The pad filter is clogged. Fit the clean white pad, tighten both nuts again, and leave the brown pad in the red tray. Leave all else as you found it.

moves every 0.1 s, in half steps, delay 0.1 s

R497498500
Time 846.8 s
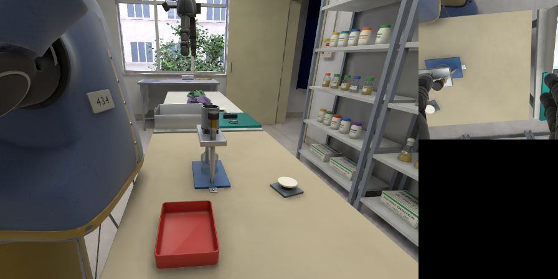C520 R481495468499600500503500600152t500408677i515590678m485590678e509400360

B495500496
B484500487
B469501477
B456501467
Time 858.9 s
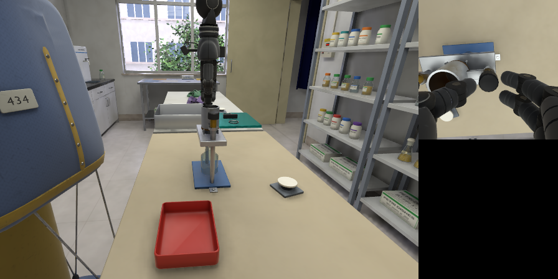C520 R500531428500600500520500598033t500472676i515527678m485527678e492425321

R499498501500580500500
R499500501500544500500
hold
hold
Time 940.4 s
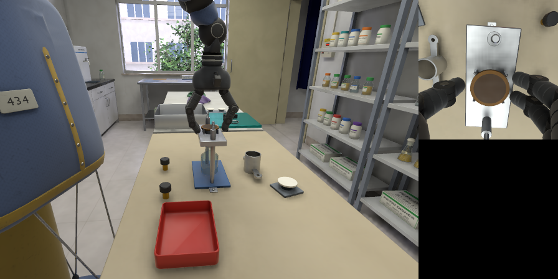C520 R503551411500600500401500487066t500455676i515543678m485544678e482411315

Ri500495500m500495500
Rt500505500i500499500m500495500
Rt500504500m500499500
Rt500504500m500500499
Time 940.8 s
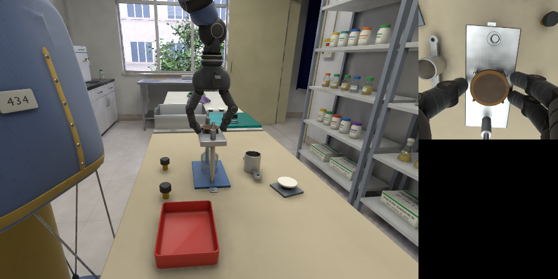C520 R503551411500600500401500487056t500461676i515540678m485540678e482411315

Rt500505499i500495499m500495499
Rt500513497i500487498m500487498
Rt500509497i500489498m500490498
Rt500509498i500488498m500491499
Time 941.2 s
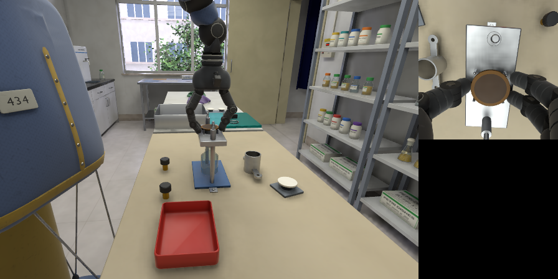C520 R503551411500600500401500488049t500466676i515537678m485537678e482411315

R499492501t500510498i500492499m500489498
R499482501t500511498
R497468497499496499500t500513497i500492499m500488498e482478495
R495454488499488499500i500491498e471468486
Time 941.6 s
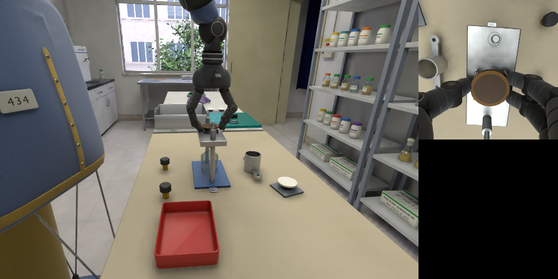C520 R503548411500600500401500487047t500465676i515535678m485536678e480408314

R489446464500478500500t500511497i500492498m500489498e464464460
R486442429500466500500t500510498i500494499m500490498e453458427
R482450400499454501500t500508498i500495499m500491498e445458407
R477466383499444501500m500492499e443464398
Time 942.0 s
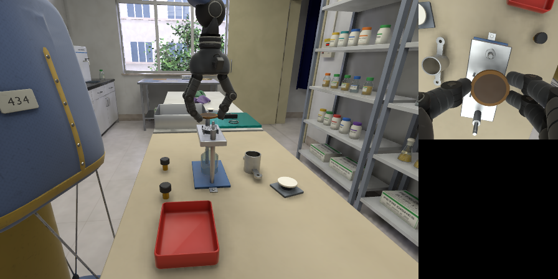C520 R501537399501600500406501467047t500465676i515535678m485536678e469399300

R478486377499438501500t500507499e447474397
R479502376499434501500i500496500m500493499e451484401
R480522380499434501500e458496409
R480538386499434501500e470506416
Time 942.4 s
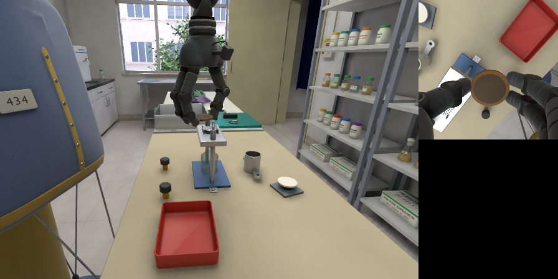C520 R497535372501600501432501427048t500465676i515535678m485536678e458395277

R481556393497434500500t500506498i500497499m500494499e485518427
R483576404497434500500t500505499m500495499e503530441
R485590424497440500500i500498499e523540457
R490598447497446500500e542548475
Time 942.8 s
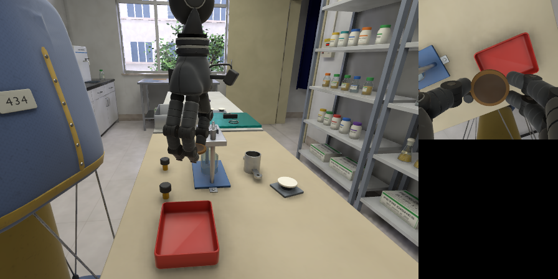C520 R493550349500600501476501403048t500465676i515535678m485536678e458401263

R493592466497456500500t500506499e550548490
R497576481499470499500t500507499i500497500m500494499e547544498
R496558493499480499500e538534500
R496542498499486499500e530530503
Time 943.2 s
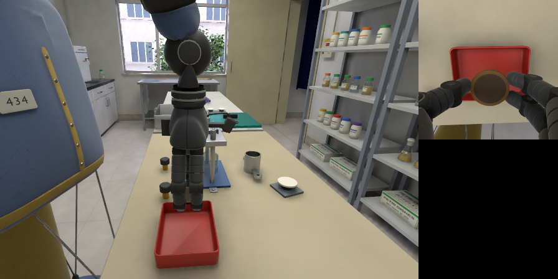C520 R492569341500600500505500400048t500465677i515535678m485536678e468410263

R499524501499492499500e518520502
R499508501t500504499i500497499m500495499e509510498
R499500501500500500500i500498499e502504496
Rt500503499m500496499
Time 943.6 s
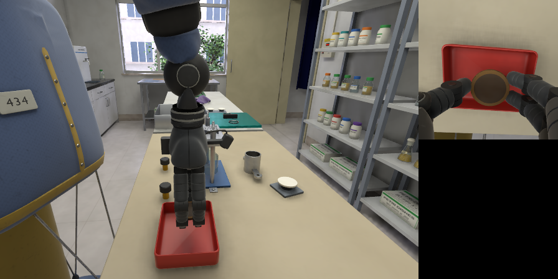C520 R492574341500600500511500401048t500465677i515535678m485536678e470413264

Ri500499500
R497508503t500505499i500498500m500495499
R494526500t500507498i500497500m500494499e523532487
R494538500t500508498i500496499m500493499e537558472
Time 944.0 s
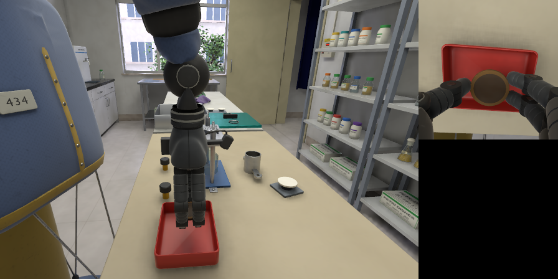C520 R491576341500600500511500401049t500464677i515535678m485536678e472415263

R497542500e540564472
R499538501e532548487
R497530503e523530498
R496518504e514516501
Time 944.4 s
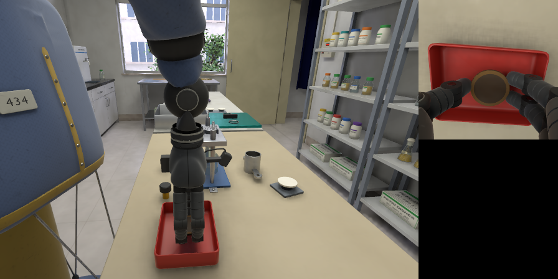C520 R491585340500600500511500401048t500465676i515535678m485536678e479426261

R498506504
hold
hold
hold
R499496501t500503500i500498500m500496500
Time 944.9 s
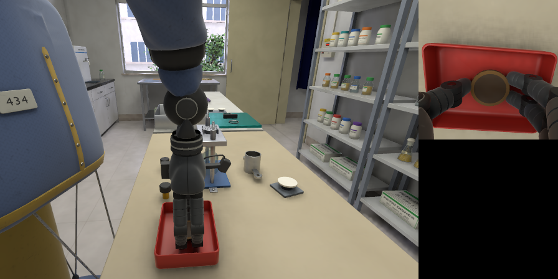C520 R491587341500600500511500401048t500465676i515535678m485536678e480426261

Rt500499500i500499500m500499500
Rt500498500i500502500m500502500
Rt500498500i500503500m500503500
Rt500497500i500505500m500504500
R499494501t500493500i500507500m500507500
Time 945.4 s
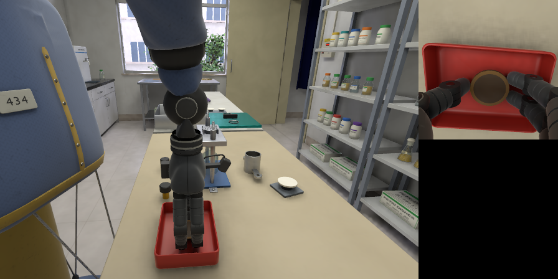C520 R491586341500600500511500401052t500463677i515537678m485539678e480426261

R499482501t500493500m500504500
R497468503
R498458504
R503456506500502500500
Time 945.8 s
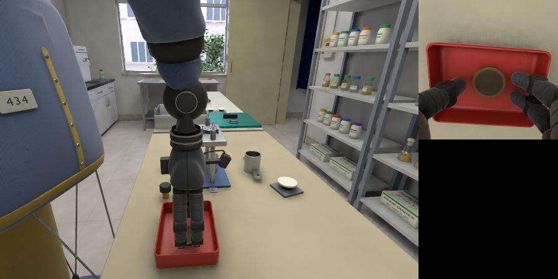C520 R491582341500600500511500401064t500456676i515543678m485543678e476422260

R515462513500506500500e483478502
R534470526500510500500e498486518
R561476547500516500500e515496535
R583480562500524500500e530508551
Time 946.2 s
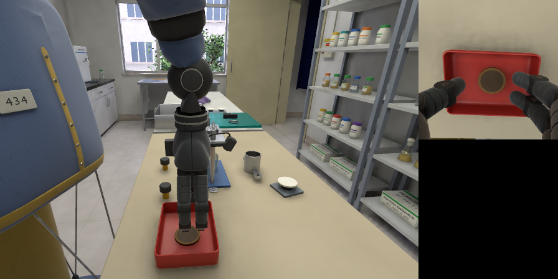C520 R496574345500600500505500400065t500456676i515543678m485543678e475418264

R597486568500530500500e538516557
R600488571500532500500e542520562
R601490573500536500500e544526563
R601494573500538497500e545532564
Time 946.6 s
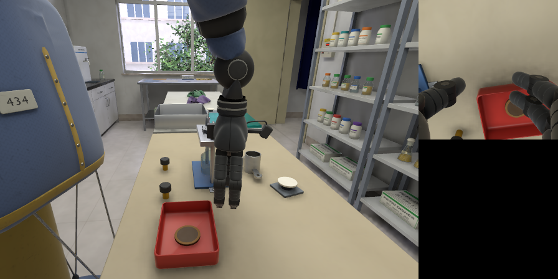C520 R518572360499600500482499402065t500456676i515543678m485543678e484422279

R601498573500536497500e544534566
R600500571500536497500e543538571
R598502573500534497500e542542573
R594506568500530497500e539544573
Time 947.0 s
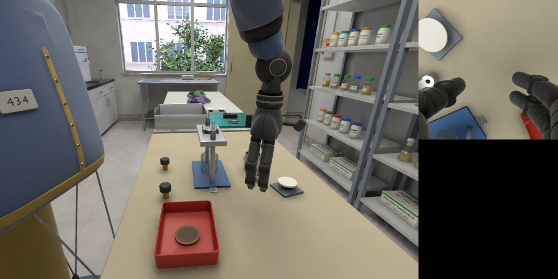C520 R541572375499600499455499411065t500456676i515543678m485543678e493430295

R582508561500526497500
R566512549500520497500
R548516535500512497500
R531518523500508497500
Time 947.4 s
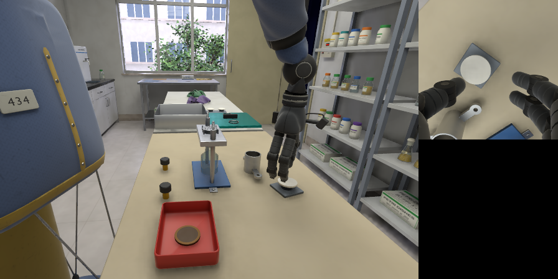C520 R558575387499600499440499420065t500456676i515543678m485543678e499438308

R516510512
hold
hold
hold
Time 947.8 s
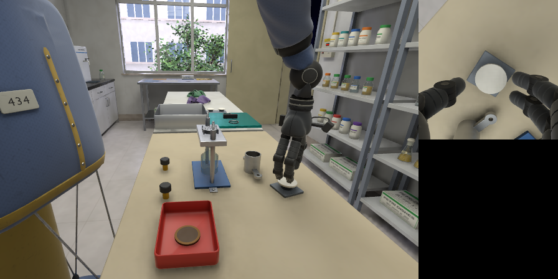C520 R561577389499600499438499422065t500456676i515543678m485543678e500440310

hold
hold
R497512500
R496524498
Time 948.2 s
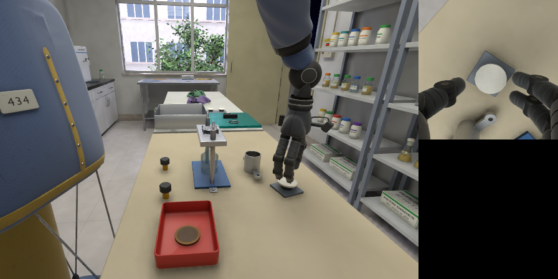C520 R561578389500600500438500422065t500456676i515543678m485543678e501440310

R497530497
R499528499
R499524501
R499518501
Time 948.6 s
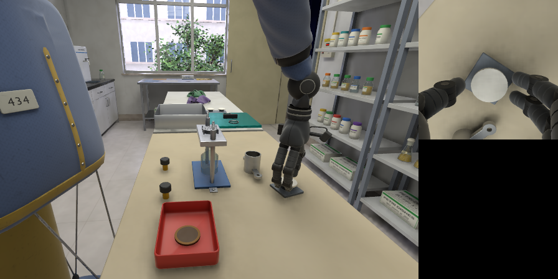C520 R561584389500600500438499422065t500456676i515543678m485543678e503444310

R499508501
hold
hold
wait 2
R499498499
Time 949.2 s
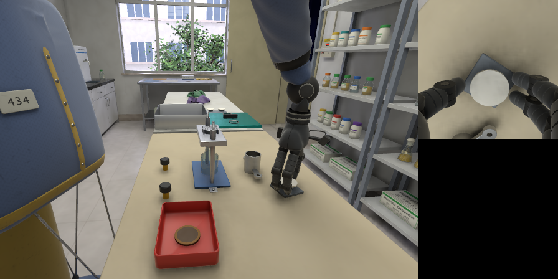C520 R560586389500600500438500422065t500456676i515543678m485543678e503445310

hold
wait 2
Rt500505500i500495500m500495500
hold
Rt500505500m500495500
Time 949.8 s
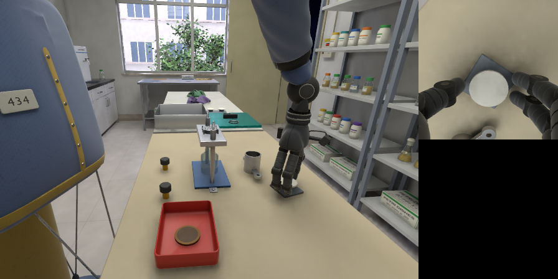C520 R560586389500600500438500422061t500457677i515541678m485541678e503445309

Rt500505500i500495500m500494500
Rt500505500i500495500
Ri500497499m500497499
Rt500510498i500493499m500492498
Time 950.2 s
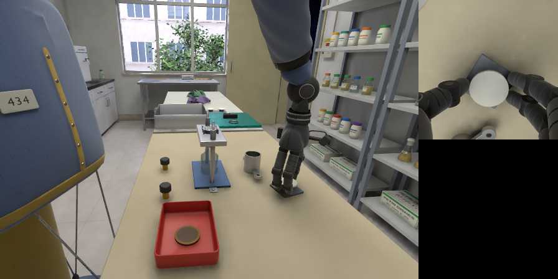C520 R560586389500600500438500422050t500463677i515536678m485536679e503445309

Rt500514496i500490498m500488497
R499490501t500512497i500492499m500490498
R497474503t500510498m500490498
R491454505501504499500t500508498i500494499m500492499
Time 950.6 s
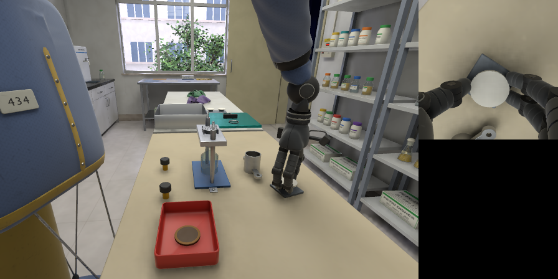C520 R561584389500600500438500422047t500465676i515534677m485535678e502444309

R480436508501510499500t500507499i500495499m500493499e482464492
R462418515500518500500t500506499i500496499m500494499
R442404523499526501500t500505499i500497500
R426402529499530501500t500505499m500495499
